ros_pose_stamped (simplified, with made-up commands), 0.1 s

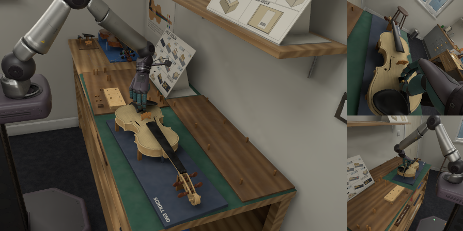R 514 -127 137, 0 0 -100, -49 -87 0, 15, tips 14 33 124, 24 64 126, 6 61 125, -10 40 65, -22 40 58. Base. Camera 150 -1195 775, 37 77 -52, 92 -39 8
pose: {position: {x: 0.5137, y: -0.1271, z: 0.1370}, orientation: {x: -0.967, y: 0.254, z: -0.002, w: 0.001}}
gripper: {position: 0.0147}
thumb: {thumb_x: 0.0144, thumb_y: 0.0326, thumb_z: 0.1243}
index: {index_x: 0.0240, index_y: 0.0641, index_z: 0.1258}
middle: {middle_x: 0.0062, middle_y: 0.0605, middle_z: 0.1250}
ring: {ring_x: -0.0096, ring_y: 0.0400, ring_z: 0.0648}
little: {little_x: -0.0218, little_y: 0.0399, little_z: 0.0584}
base: {forward: 0.0000, left: 0.0000, turn_left: 0.000}

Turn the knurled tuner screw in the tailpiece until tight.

pose: {position: {x: 0.5134, y: -0.1260, z: 0.1385}, orientation: {x: -0.999, y: -0.040, z: -0.003, w: -0.002}}
gripper: {position: 0.0134}
thumb: {thumb_x: 0.0143, thumb_y: 0.0323, thumb_z: 0.1243}
index: {index_x: 0.0240, index_y: 0.0611, index_z: 0.1258}
middle: {middle_x: 0.0061, middle_y: 0.0601, middle_z: 0.1250}
ring: {ring_x: -0.0096, ring_y: 0.0400, ring_z: 0.0661}
little: {little_x: -0.0211, little_y: 0.0389, little_z: 0.0591}
base: {forward: 0.0001, left: -0.0001, turn_left: 0.000}
